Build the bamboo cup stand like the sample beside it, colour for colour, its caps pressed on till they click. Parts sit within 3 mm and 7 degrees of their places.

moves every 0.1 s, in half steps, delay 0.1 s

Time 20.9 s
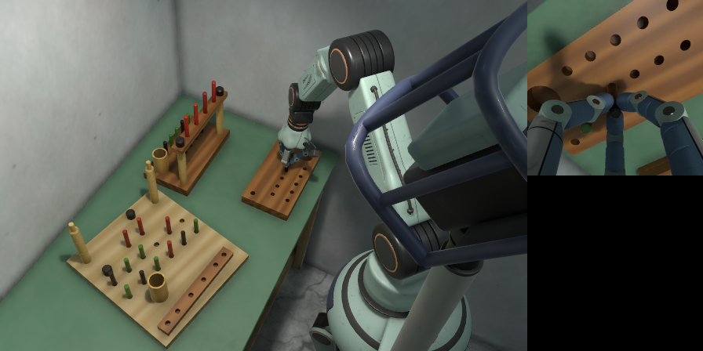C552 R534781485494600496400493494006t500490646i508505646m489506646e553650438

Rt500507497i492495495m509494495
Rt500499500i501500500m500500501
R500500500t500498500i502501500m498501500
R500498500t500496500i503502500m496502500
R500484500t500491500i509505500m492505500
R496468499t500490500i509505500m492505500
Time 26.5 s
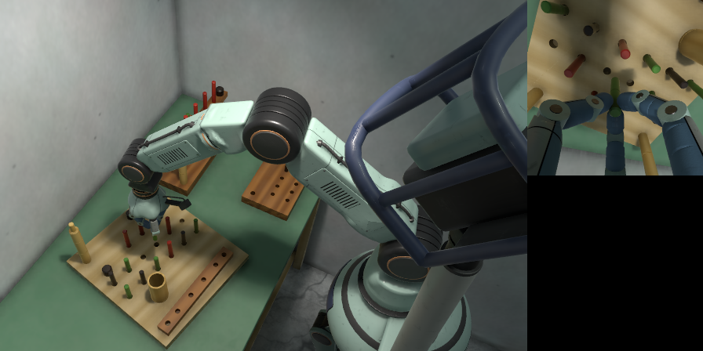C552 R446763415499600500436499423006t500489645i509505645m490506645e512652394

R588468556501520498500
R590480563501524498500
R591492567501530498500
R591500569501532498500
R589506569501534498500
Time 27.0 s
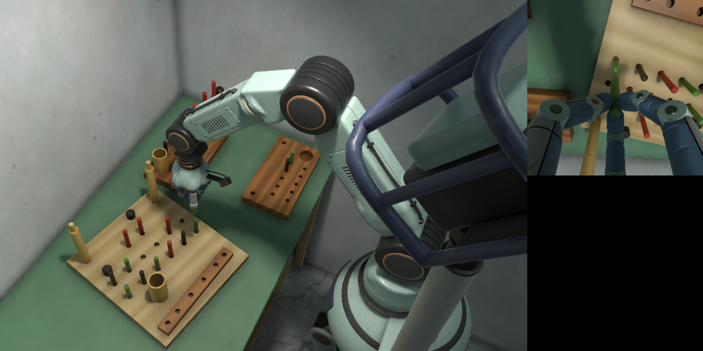C552 R470757432500600500421500439006t500489645i509505645m490506645e527639400

R589508569500534500500
R589512567501534498500
R589512567501534498500
R587514568501534498500
R588514571501532498500
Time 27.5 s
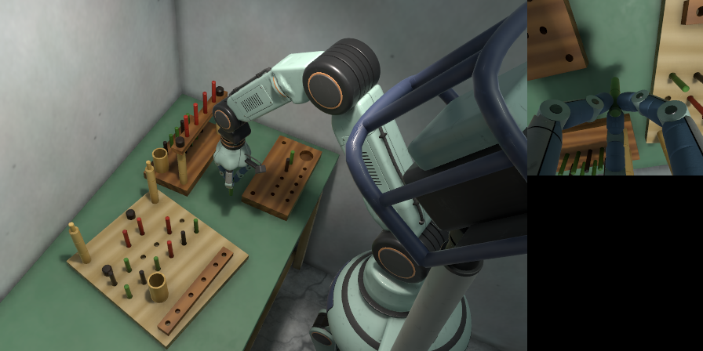C552 R497760452500600500405500470006t500489645i509505645m490506645e539635410

R589514569501526498500
R587514566502522501500
R587518566502516501500
R585524566501510498500
R576532561
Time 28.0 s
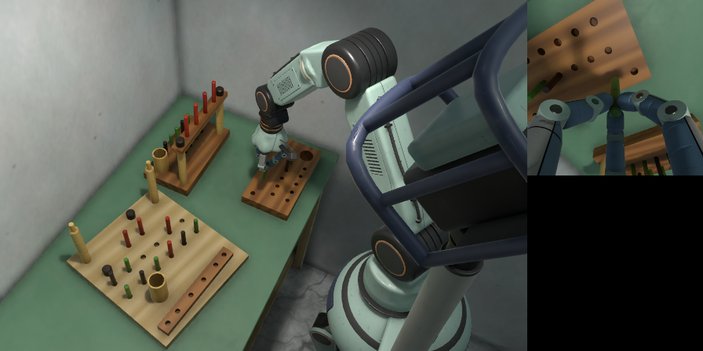C552 R521765471500600500401500488006t500489645i509505645m490506645e548637421

R565540550
R539540530
R517534513
R503518503
R500506500
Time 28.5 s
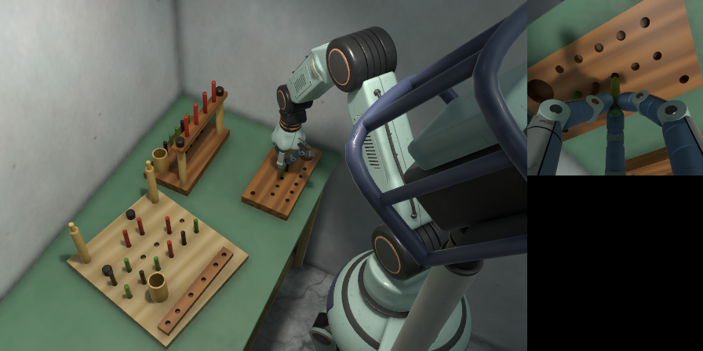C552 R530774478500600500401500488006t500489645i509505645m490506645e550642429

hold
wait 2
R500504500
R501510498
R501512498
R500510500
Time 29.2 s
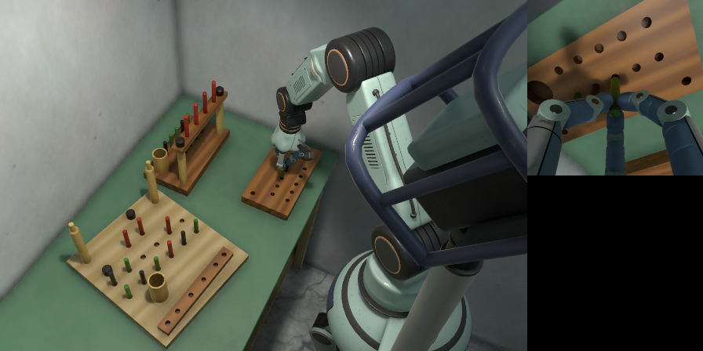C552 R531776478500600500401500488006t500489645i509505645m490506645e550643430

R500510500
R500512500
R500512500
R500512500
R500512500
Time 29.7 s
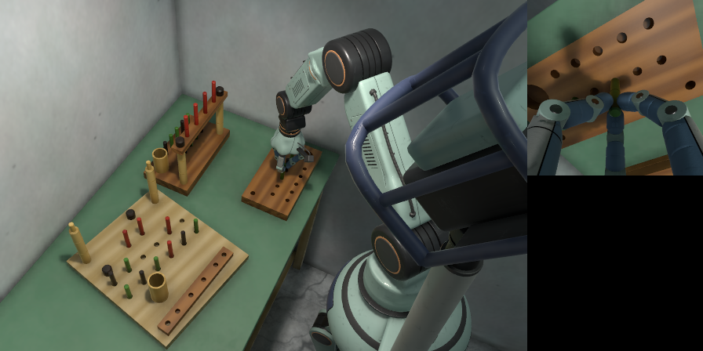C552 R531778478500600500401500488006t500489645i509505645m490506645e549645432

R500510500
R500510500
R498510499
R498508499
hold
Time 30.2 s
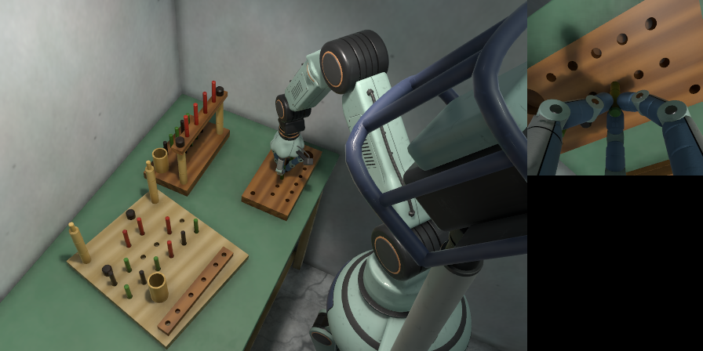C552 R530781478500600500401500488006t500489645i509505645m490506645e548647433

hold
R502500501t500508496i490495494m510493494
Rt500501500i499499500m501499500
R500500500t500498500i502501500m498501500
R500498500t500496500i503502500m497502500
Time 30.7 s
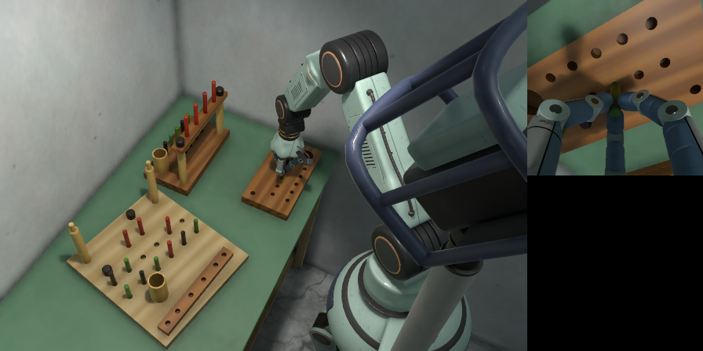C552 R530781478500600500401500488009t500488646i511506646m489507646e548647433

R500486500t500492500i507504500m493504500
R496472499t500491500i508505500m492504500
R484460489t500494501i506504501m494503501
R470454475i503502501
R447460458
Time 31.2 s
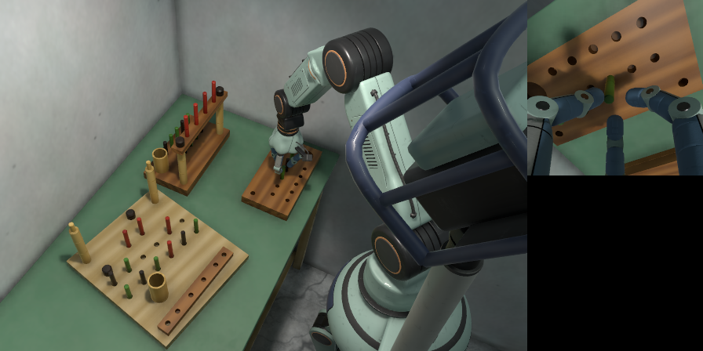C552 R528775476500600500401500488026t500479646i518511646m482510646e549643430

R428472444
R418484437500496500500
R415490434500492500500
R415494434498490499500
R415496434498486499500
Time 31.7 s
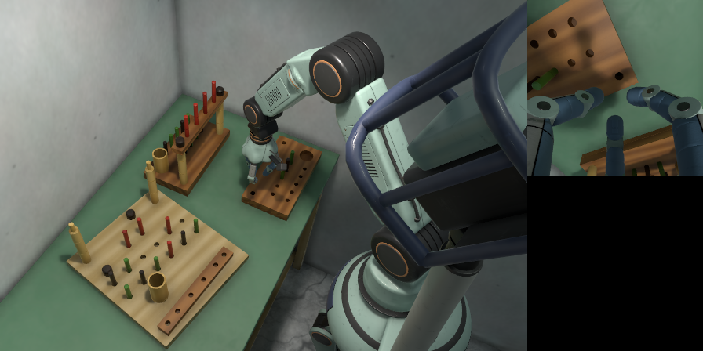C552 R506769459501600501401501483027t500478647i519511647m481511647e540638417

R417498435499484502500
R415498434499482502500
R415498434499482502500
R417500435498480501500
R414498436498480501500
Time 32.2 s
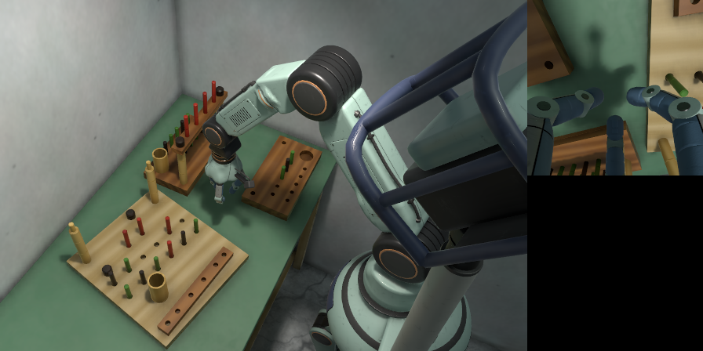C552 R483768441501600500406501467027t500478647i519511647m481511647e529641407

R414498436499480502500
R417498435499480502500
R417498435499480502500
R415500434499482502500
R415500434499484502500
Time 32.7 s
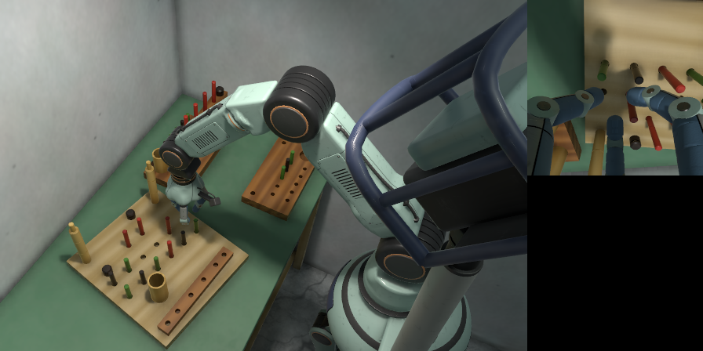C552 R460767423500600500413500450027t500478647i519511647m481511647e518646399

R415502434500486500500
R415504434500488500500
R415506434499492502500
R419512435499494502500
R427522442
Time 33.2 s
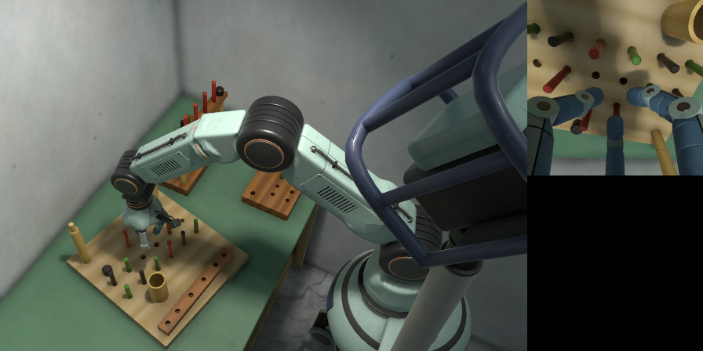C552 R437769405501600501418501442027t500478647i519511647m481511647e507658390

R439530452
R461532470
R483530487
R495518496
hold
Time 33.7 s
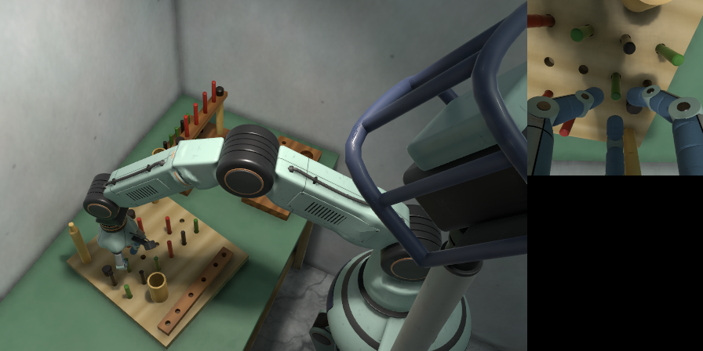C552 R428776398500600500419501442027t500478647i519511647m481511647e500667387

hold
hold
R500514500t500505500i496497500m504497500
R500528500
R500530500t500505500i495497500m505497500
R500522500t500505500i495497500m505498500
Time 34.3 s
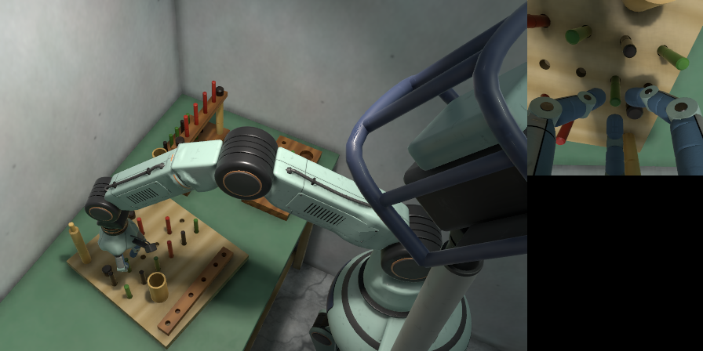C552 R428779398500600500419500442021t500482647i516509647m483509647e499669387

R500512500t500505500i495497500m505498500
Rt500505500i495497500m505497500
Rt500505500i495497500m505497500
Rt500501499i498499499m502499499
Rt500506496i491495494m509495494
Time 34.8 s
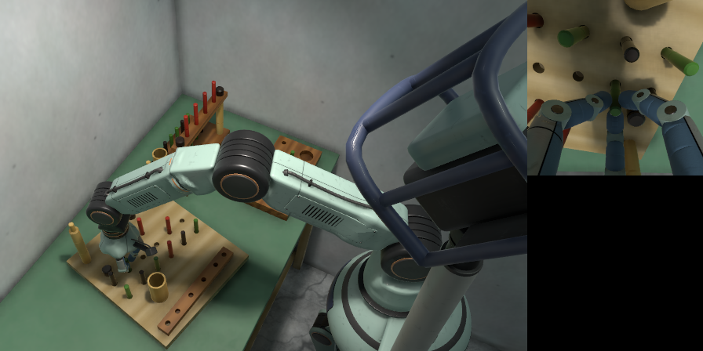C552 R427782398500600500419500442009t500488647i511506648m489506648e499671387

Rt500512493i484491489m516491489
Rt500516491i479488486m520488486
R500498500i480489487m519489487
R500486500
R501472502i481489487
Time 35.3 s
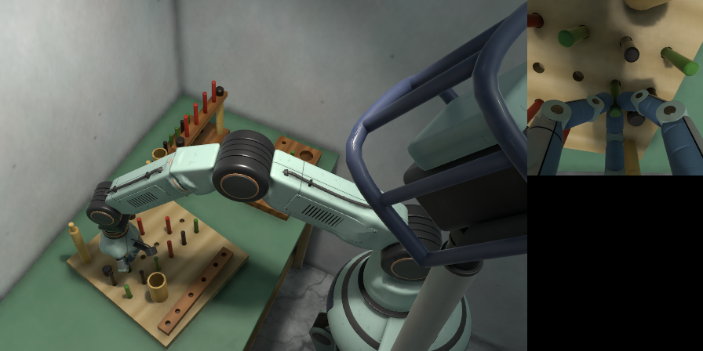C552 R427782398500600500419500442006t500489646i509505646m490505646e499671387

R507456506
R517446515
R536440535
R554442553498502499500
R567446563498504499500
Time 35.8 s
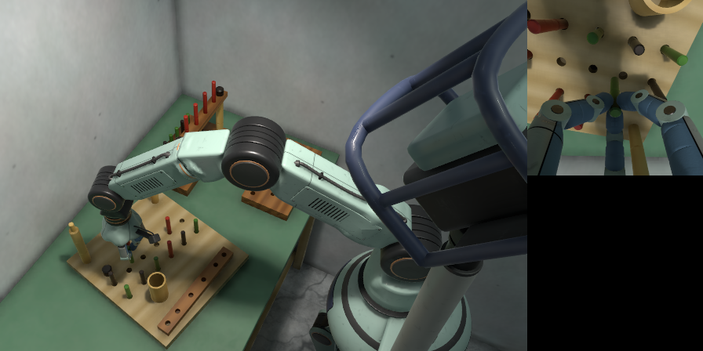C552 R433769403500600500419500442006t500489646i510505646m490505646e506658390

R573456564500508500500
R578464562501510498500
R583470559501514498500
R586478556501516498500
R588486556501518498500
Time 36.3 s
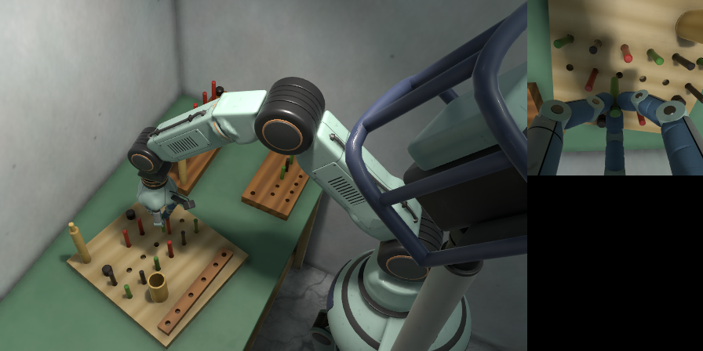C552 R454758420499600500413499450006t500489646i509505646m490505646e521643397

R589494559501520498500
R589500561500522500500
R588504562500522500500
R586508562501522498500
R585512559501522498500
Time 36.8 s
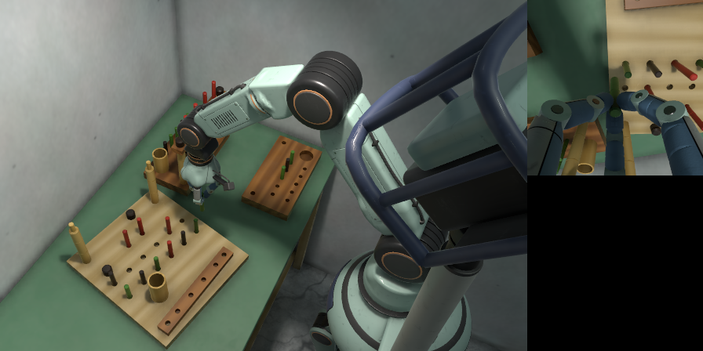C552 R476757435499600500406499466006t500489646i509505646m490505646e531636402

R587512560501520498500
R586514562501520498500m520490487
R586514562501518498500
R584514561500514500500
R587516560500512500500
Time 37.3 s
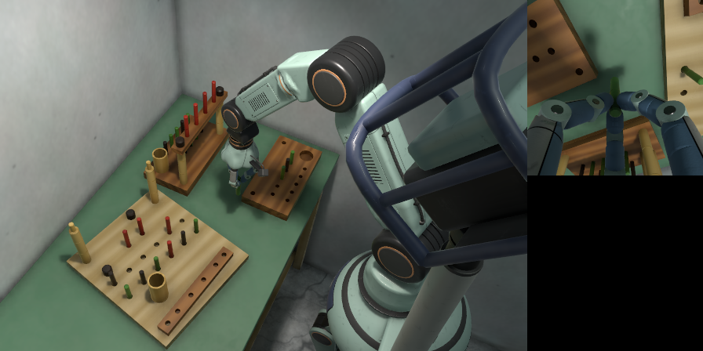C552 R502761453499600499401499485006t500489646i510505646m490506646e542634412

R587520560501510498500
R583526559
R573534552502502499500
R559540542
R537538525
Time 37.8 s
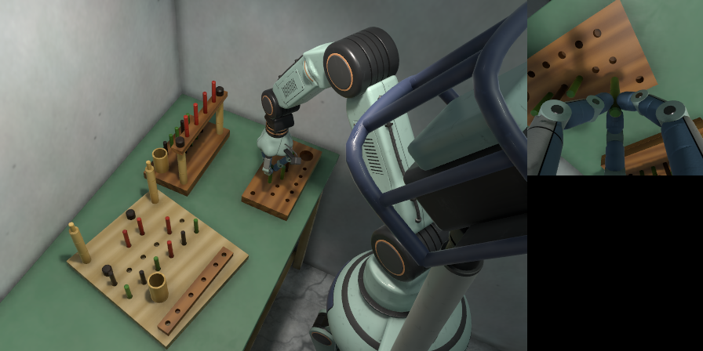C552 R522767467499600500400499491006t500489646i510505646m490506646e548636421

R514532510
R501518502
R500506500
hold
hold
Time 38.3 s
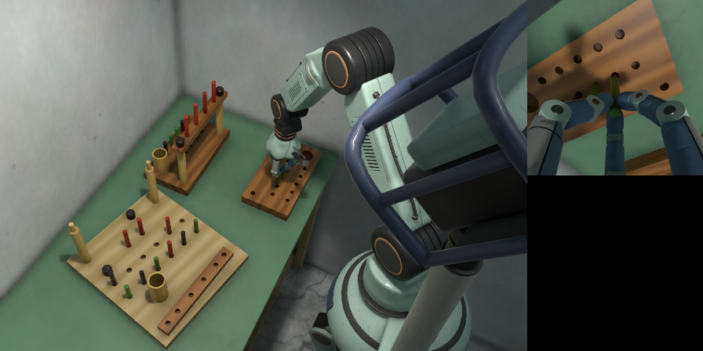C552 R527774470500600500400500491006t500489646i510505646m490506646e548640426

hold
R499504498
R499508498
R501512498
R500512500
R500512500
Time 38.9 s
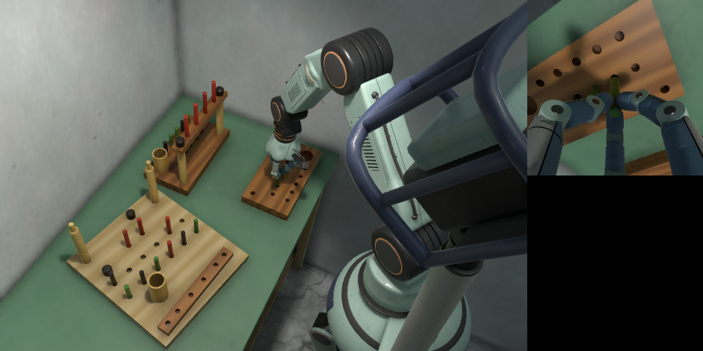C552 R527776470500600500400500491006t500489646i510505646m490506646e547641427

R500510500
R500510500
R500512500
R500512500
R500512500
